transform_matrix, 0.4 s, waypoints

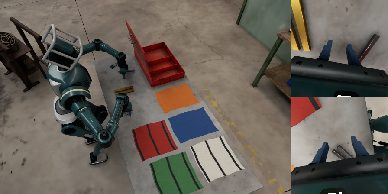R 325 -273 69, 0 0 -100, -98 20 0, 62. L 430 137 51, 0 -1 -100, 19 98 -1, 40. Base. Camera 213 -1114 1319, 19 59 -78, 94 -34 -3
right matrix: -0.198 -0.980 -0.003 0.325 -0.980 0.198 -0.002 -0.273 0.003 0.002 -1.000 0.069; gripper: 0.062
left matrix: -0.982 0.190 -0.004 0.430 0.190 0.982 -0.009 0.137 0.002 -0.010 -1.000 0.051; gripper: 0.040
base: 0.000 0.000 0.000

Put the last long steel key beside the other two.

right matrix: -0.432 -0.902 -0.004 0.309 -0.902 0.432 -0.004 -0.341 0.006 0.002 -1.000 0.074; gripper: 0.074
left matrix: -0.969 0.246 -0.005 0.456 0.246 0.969 -0.005 0.197 0.004 -0.006 -1.000 0.052; gripper: 0.045
